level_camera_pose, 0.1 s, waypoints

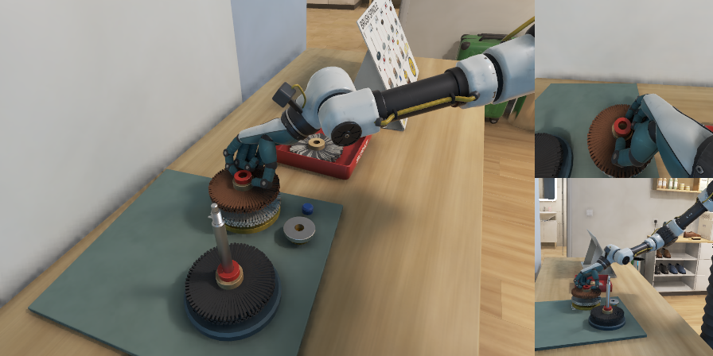R -70 391 484, -37 83 -42, -76 0 66, 24, tips 16 20 107, 16 73 108, 6 44 74, -10 40 66, -22 40 59. Base. Camera 1250, -4 62 78, 100 6 0
R483598371463583458424500566024t500500500i500500500m500500500r500500500l500500500 B500500500

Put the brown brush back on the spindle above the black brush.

R482598371463583458425500566020t500502500i500497500l500500499
